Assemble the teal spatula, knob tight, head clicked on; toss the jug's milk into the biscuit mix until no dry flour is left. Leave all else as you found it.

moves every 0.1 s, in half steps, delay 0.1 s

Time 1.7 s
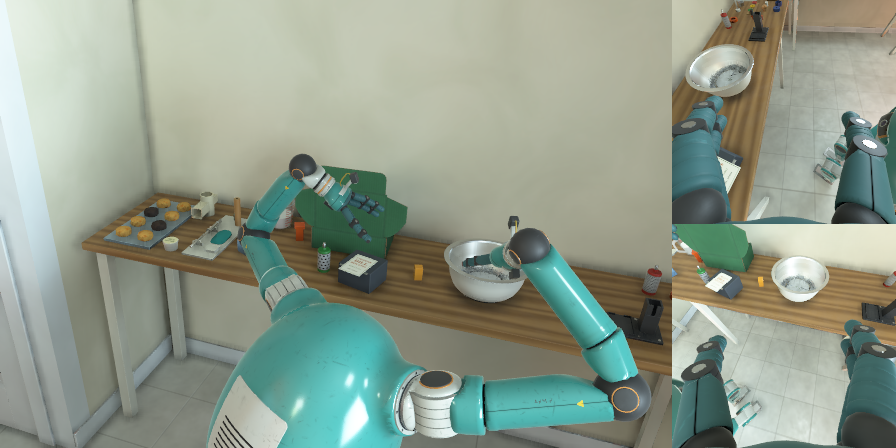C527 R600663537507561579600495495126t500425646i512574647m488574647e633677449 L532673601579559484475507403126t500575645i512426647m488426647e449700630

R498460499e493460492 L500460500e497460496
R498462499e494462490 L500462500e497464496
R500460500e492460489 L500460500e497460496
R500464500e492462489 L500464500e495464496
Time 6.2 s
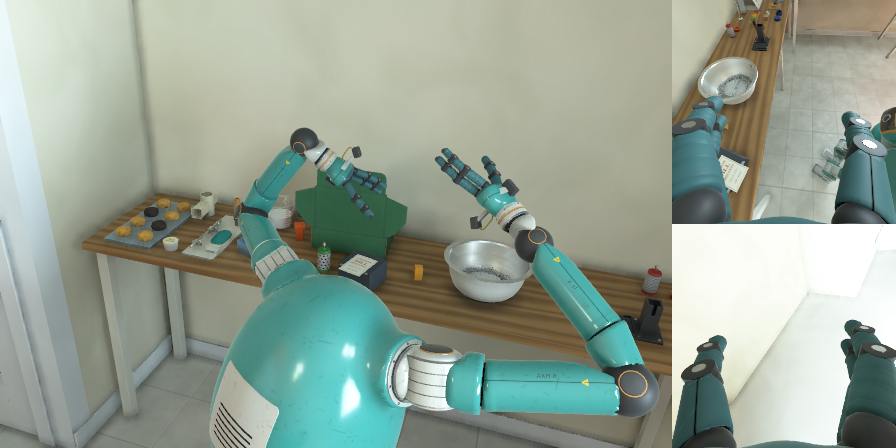C527 R574609546451458576421486441126t500425646i512574647m488574647e630669442 L532658601579560484475507403126t500575645i512426647m488426647e448685628

R457570497540512390500
R470582503539512392500e501500503
R483590507537510391500e503504504
R501596512534508394500e499498502
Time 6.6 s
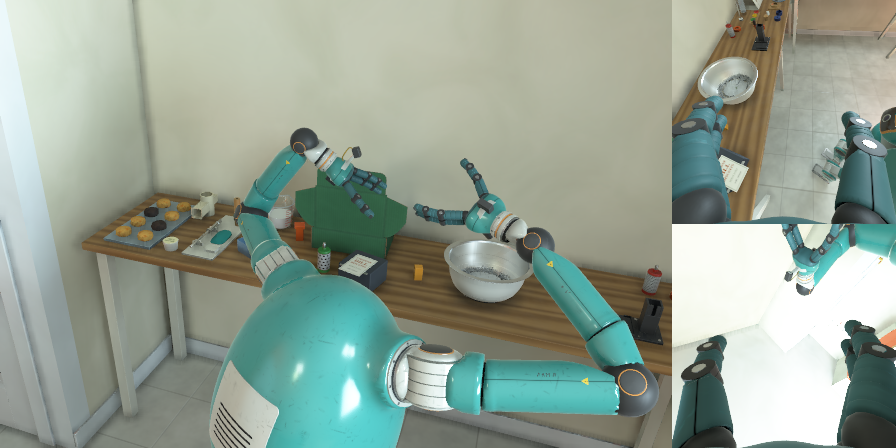C527 R565627546433485573438565456126t500425646i512574647m488574647e631669442 L532658601579560484475507403126t500575645i512426647m488426647e448685628

R517596515530506397500e499498502
R530596517525506399500e502502501
R545590517521504401500
R557582516517502406500
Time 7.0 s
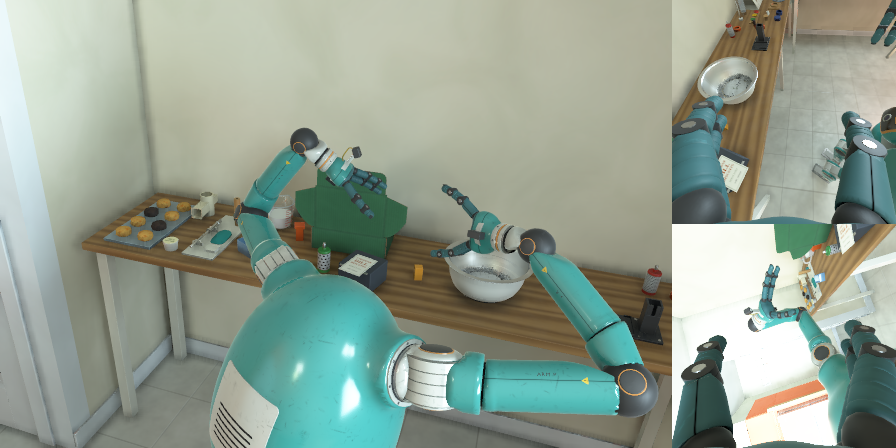C527 R571651550441525577512597478126t500425646i512574647m488574647e631670443 L533659601579560484475507403126t500575645i512426647m488426647e448685628

R565572514512502410500e499496502
R572566513508502415500e501500503
R575556510504502422500e500498500
R577546506500502427500e500496500
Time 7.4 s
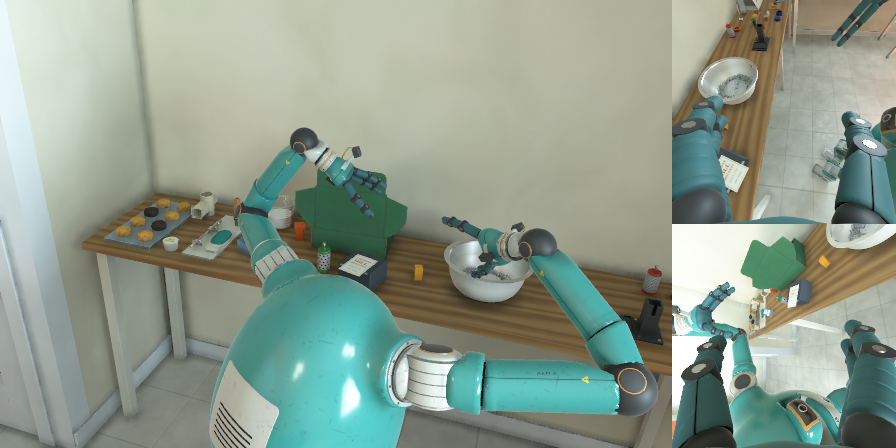C527 R585665552463548580563576484126t500425646i512574647m488574647e631670443 L532658601579560484475507403126t500575645i512426647m488426647e448685628

R575536501497502432500e499494502
R572528499496502440500e500498504
R567522499494504448500e501498503
R560514496496504454500e499498502
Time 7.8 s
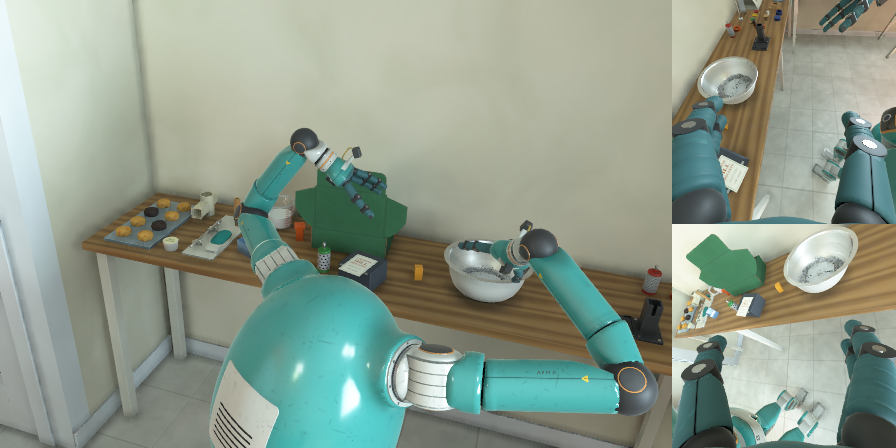C527 R602673552491561579591537482126t500425646i512574647m488574647e631670443 L532658601579560484475507403126t500575645i512426647m488426647e448685628

R554512495495502460500e500502500
R546508493494502466500e499500502
R536506495493504472500e501498503
R527504495494502479500e501500503
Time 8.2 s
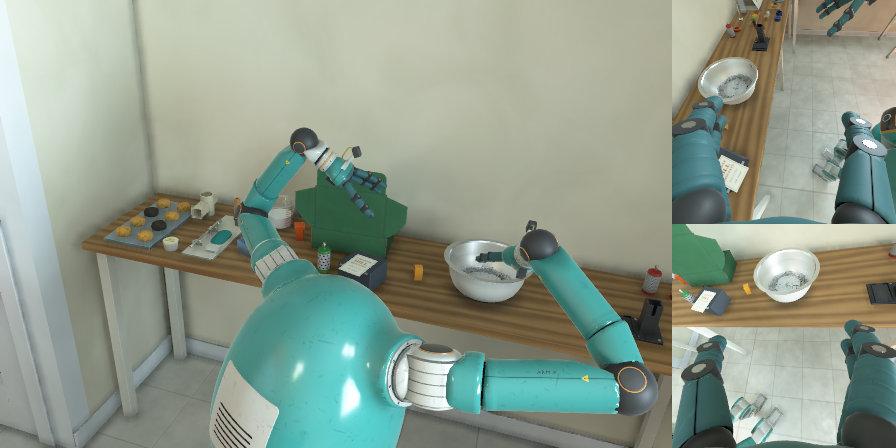C527 R613675551511564576597509479126t500425646i512574647m488574647e631670443 L532658601579560484475507403126t500575645i512426647m488426647e448685628

R519502498497502488500
R510498498499502493500
hold
R500500500
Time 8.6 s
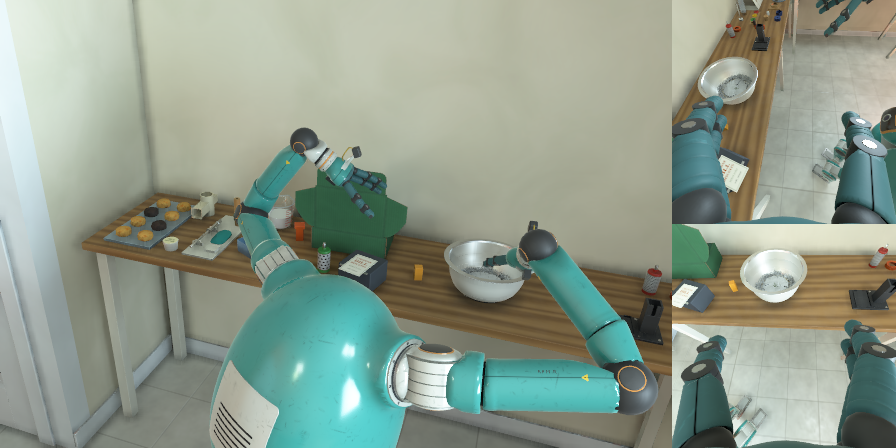C527 R617675551517564575598500478126t500425646i512574647m488574647e631670444 L532658601579560484475507403126t500575645i512426647m488426647e448685628

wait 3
L504504502499498502500
L510512507496494503500e510504503
L520520514495490506500e519510507
L530530521492488507500e523514507
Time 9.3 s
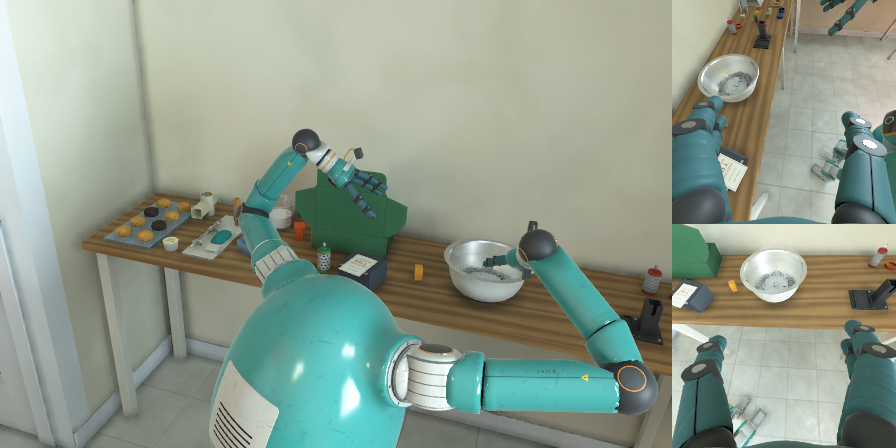C527 R617676550517564575597500478126t500425646i512574647m488574647e631670444 L534660602578561485478505403126t500575645i512426647m488426647e449685628

L540540524491484509500e525516508
L548552525489480513500e535520510
L553558524489478514500e544522510
L557564519490476515500e551520509
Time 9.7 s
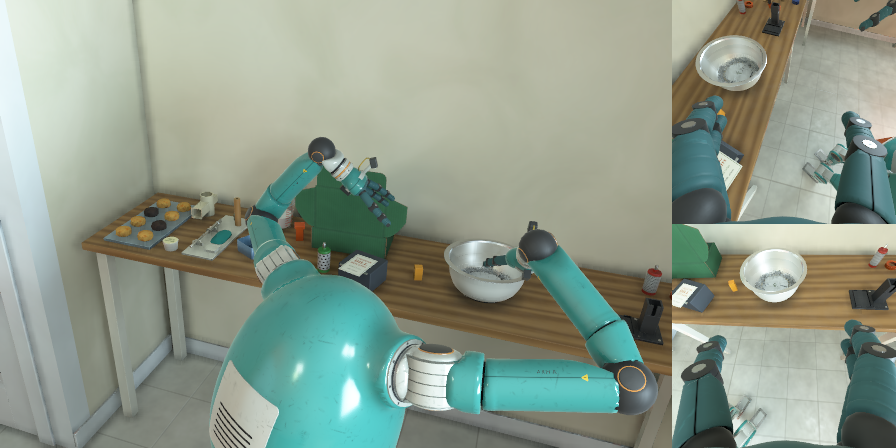C527 R617675551517564575597500478126t500425646i512574647m488574647e631670444 L545672608573567491493495400126t500575645i512426647m488426647e458690631

L562568515493474514500e554522508
L565570507495476515500e558522508
L564566500498476513500e562516506
L562564492501478512500e561514503
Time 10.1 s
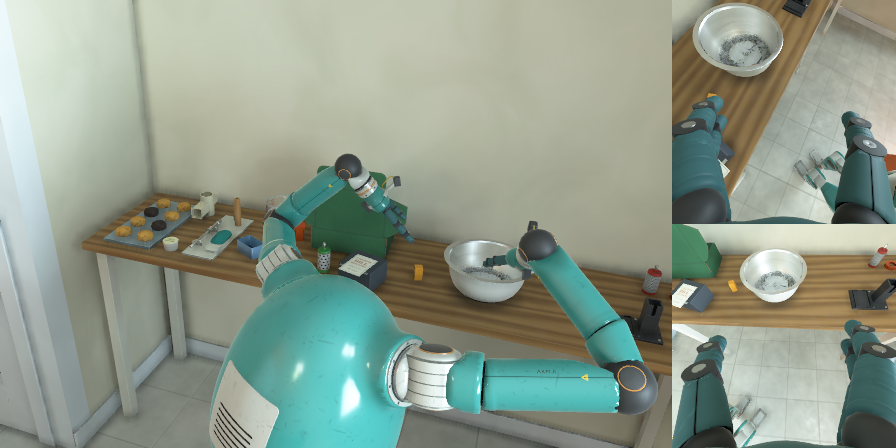C527 R617675551517564575597500478126t500425646i512574647m488574647e631670444 L557685610567574500509491401126t500575645i512426647m488426647e467693632

L558560486502480510500e560512500
L553552483503482508500
L547546481506484505500
L539536479507486503500
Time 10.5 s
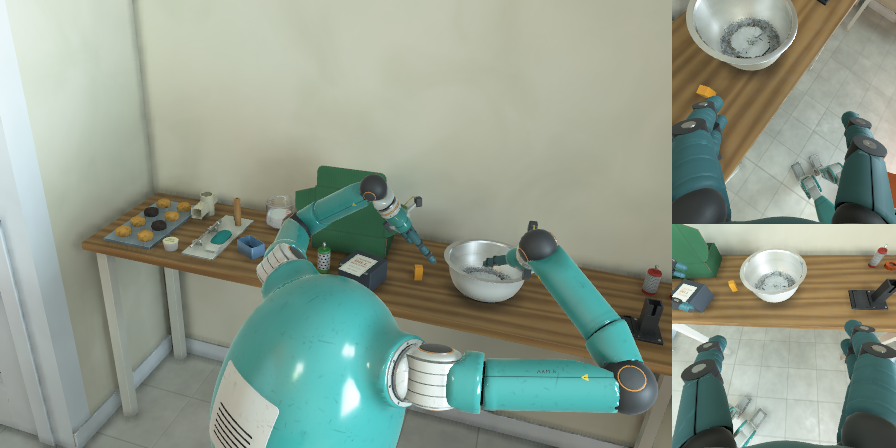C527 R617675551517564575597500478126t500425646i512574647m488574647e631669444 L569698607560579511525495403126t500575645i512426647m488426647e480696632

L531530482506488501500
L525522485504492500500e529500496
L517516488504496500500e519496498
L510508494
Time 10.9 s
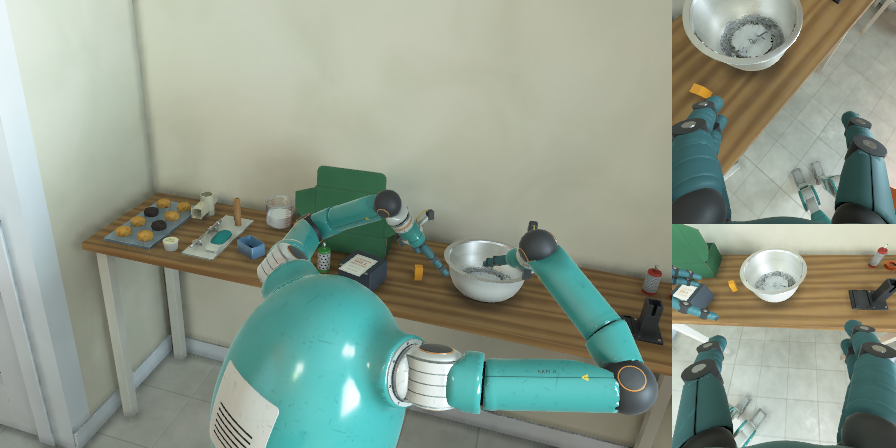C527 R617676551517564575597500478126t500425646i512574647m488574647e631670444 L575704604558579519532499405126t500575645i512426647m488426647e490697631

L504502497500498500500
L500500500
hold
hold
hold
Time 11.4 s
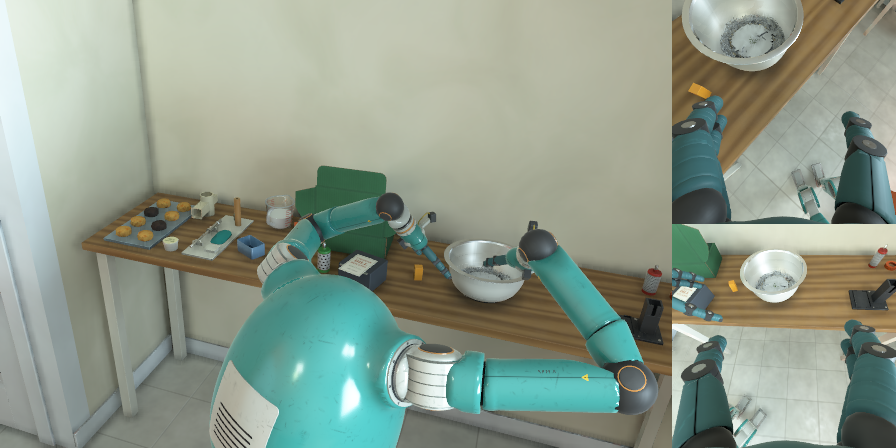C527 R617675551517564575598500478126t500425646i512574647m488574647e631670444 L576705603558579520533500406126t500575645i512426647m488426647e491696631

B500502501
B500504503
B500507505
B500511507
B500514509
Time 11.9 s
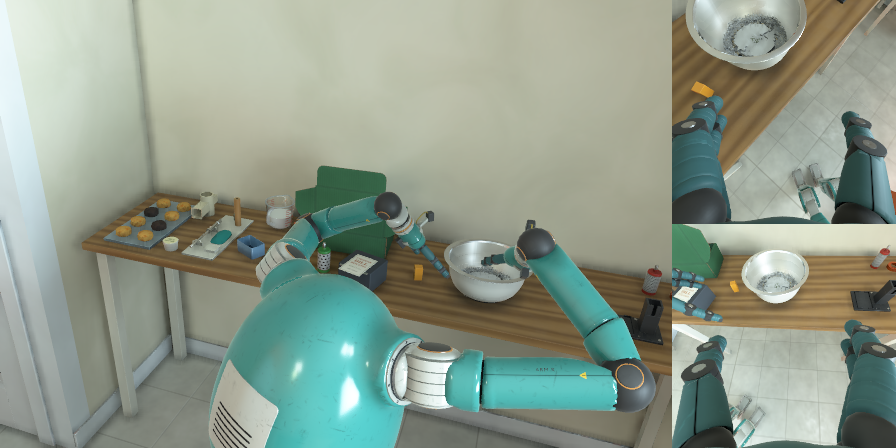C527 R615675553516564575598500479126t500425646i512574647m488574647e630670446 L574705605558579521534500406126t500575645i512426647m488426647e489696632

B500517512
B500520514
B500522515
B500525516
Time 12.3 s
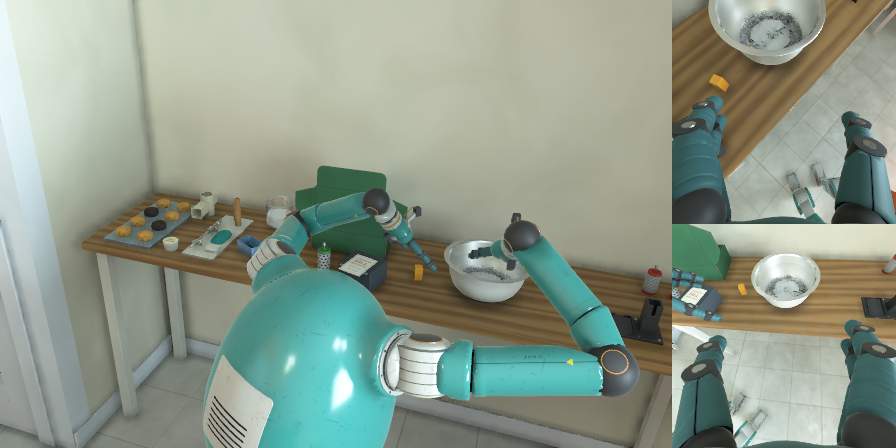C527 R609676562514564575598500482126t500425646i512574647m488574647e627670456 L566705613557579523537500407126t500575645i512426647m488426647e480696637

B500527518
B500529520
B500531521
B500533522
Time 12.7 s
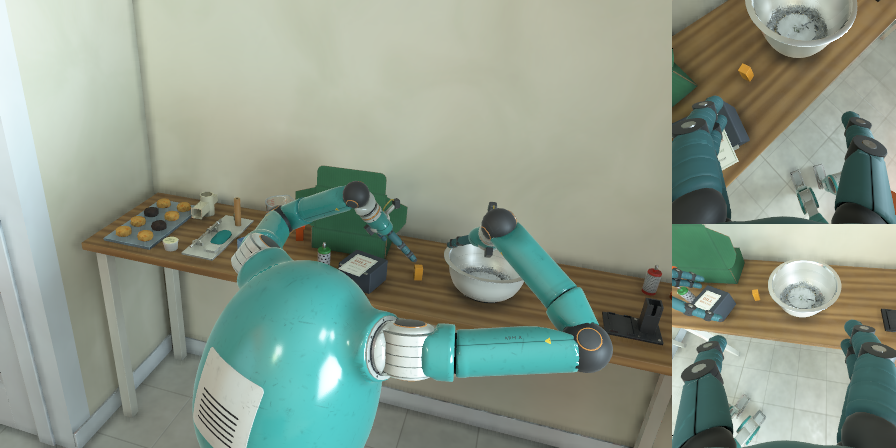C527 R596675579509564576599500488126t500425646i512574647m488574647e620670476 L550705627556579526543500410126t500575645i512426647m488426647e460696647

B499535523
B499537525
B499537525
B500538526
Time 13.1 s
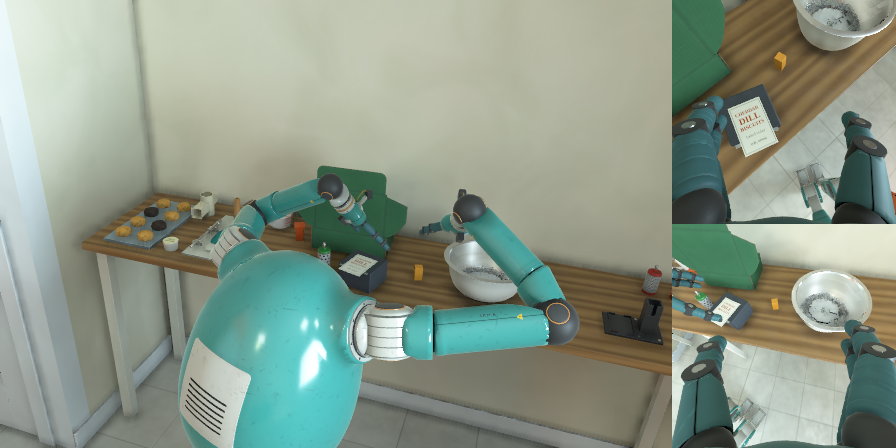C527 R582676595504564577600500494126t500425646i512574647m488574647e613670492 L533705640554579530548500412126t500575645i512426647m488426647e444696653

B500539526
B500539526
B499539526
B499539526
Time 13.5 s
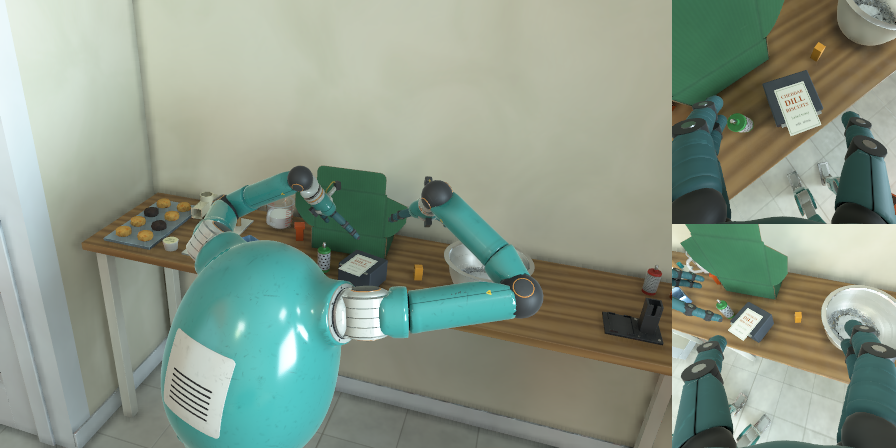C527 R563676614498564577600500502126t500425646i512574647m488574647e602670514 L510705655551579534555500417126t500575645i512426647m488426647e421696661

B499538526
B500538526
B500537525
B500536524
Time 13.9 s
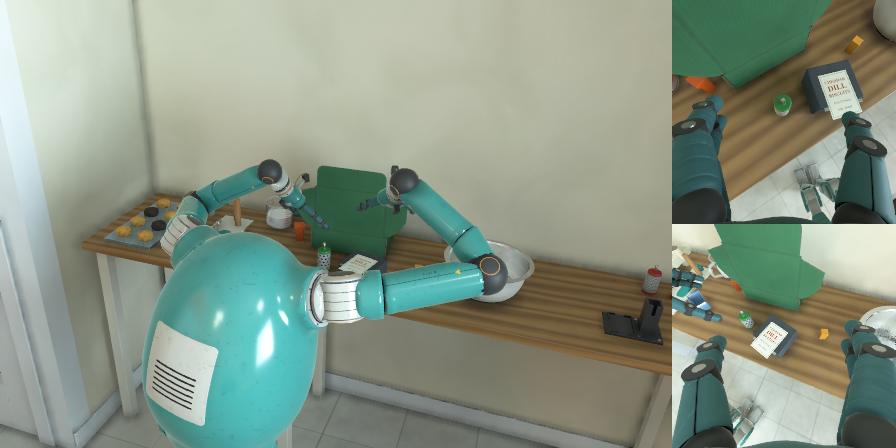C527 R542675631492564576599500510126t500425646i512574647m488574647e590670534 L486705667549579538562500421126t500575645i512426647m488426647e397696667

B499534523
B499533522
B500531521
B500529520
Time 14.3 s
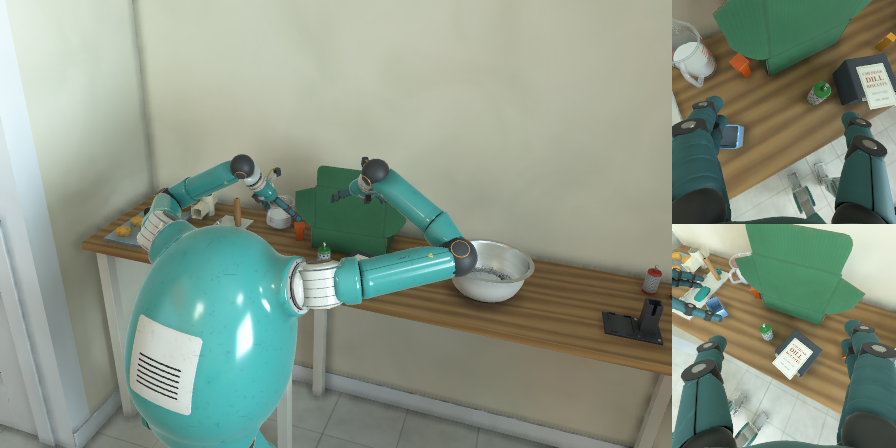C527 R520675646486564575598500518126t500425646i512574647m488574647e574670556 L461705678546579542568500426126t500575645i512426647m488426647e370696671

B500526518
B500524516
B500521514
B500519513
